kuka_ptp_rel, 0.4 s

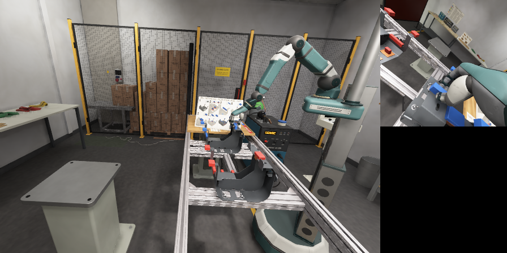R joints -40 48 110 -17 3, 484 372 173, 0 4 -100, 79 61 2, 8, tips 14 36 124, 20 59 125, 4 59 125. Torso joints 936. Base. Camera 101 1387 517, 57 -75 -34, -78 -62 5

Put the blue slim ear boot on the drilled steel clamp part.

PTP_REL {A1 0.00, A2 0.08, A3 -0.07, A4 0.00, A5 0.00}
GRIP(18.2)
SET_thumb({thumb_x -3.1, thumb_y -25.5, thumb_z 7.1})
SET_index({index_x -0.1, index_y 18.2, index_z 4.1})
SET_middle({middle_x -0.5, middle_y 12.7, middle_z 3.2})
